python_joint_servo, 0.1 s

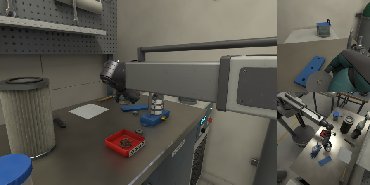R joints 0 85 224 -51 -71 134, 845 -152 91, 60 -21 -77, -33 -94 0, 27, tips 15 12 123, 14 77 123, 7 31 72, -8 28 66, -17 30 57. Torso joints 694. Base. Camera 330 340 319, 64 -72 -26, -74 -67 4
arm.servo_j([0.002, 1.489, 0.224, -0.891, -1.237, 2.347])
arm.gripper.move(0.027)
arm.move_thumb(0.015, 0.012, 0.123)
arm.move_index(0.014, 0.077, 0.123)
arm.move_middle(0.007, 0.031, 0.072)
arm.move_ring(-0.008, 0.028, 0.066)
arm.move_little(-0.017, 0.030, 0.057)
torso.move(0.694)
base.move(0.000, 0.000, 0.000)

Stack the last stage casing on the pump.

arm.servo_j([0.043, 1.558, 0.185, -0.827, -1.124, 2.161])
arm.gripper.move(0.013)
arm.move_thumb(0.016, 0.032, 0.118)
arm.move_index(0.017, 0.055, 0.119)
arm.move_middle(0.007, 0.032, 0.071)
arm.move_ring(-0.008, 0.028, 0.064)
arm.move_little(-0.016, 0.030, 0.058)
